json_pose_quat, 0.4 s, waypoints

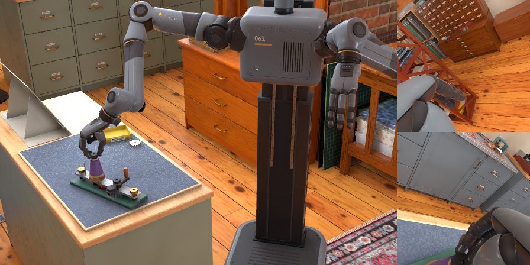R 439 -593 154, 0 0 -100, 31 -95 0, 16, tips 15 31 123, 25 65 125, 6 63 124, -14 43 56. L 565 220 444, 0 1 -100, -100 0 0, 96, tips 17 13 122, 29 -106 123, 6 -107 125, -18 -107 121. Base. Camera 1977 252 1094, -85 -26 -45, -27 96 -3
{"right": {"position": [0.439, -0.593, 0.154], "rotation": [0.001, 0.988, 0.155, -0.001], "gripper": 0.016, "thumb": [0.015, 0.031, 0.123], "index": [0.025, 0.065, 0.125], "middle": [0.006, 0.063, 0.124], "ring": [-0.014, 0.043, 0.056]}, "left": {"position": [0.565, 0.220, 0.444], "rotation": [0.002, -0.707, 0.707, 0.002], "gripper": 0.096, "thumb": [0.017, 0.013, 0.122], "index": [0.029, -0.106, 0.123], "middle": [0.006, -0.107, 0.125], "ring": [-0.018, -0.107, 0.121]}, "base": [0.000, 0.000, 0.000]}

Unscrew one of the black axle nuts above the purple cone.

{"right": {"position": [0.438, -0.595, 0.153], "rotation": [-0.002, 0.988, 0.152, -0.003], "gripper": 0.001, "thumb": [0.022, 0.073, 0.100], "index": [0.023, 0.039, 0.114], "middle": [0.006, 0.044, 0.115], "ring": [-0.013, 0.043, 0.056]}, "left": {"position": [0.566, 0.219, 0.444]}}
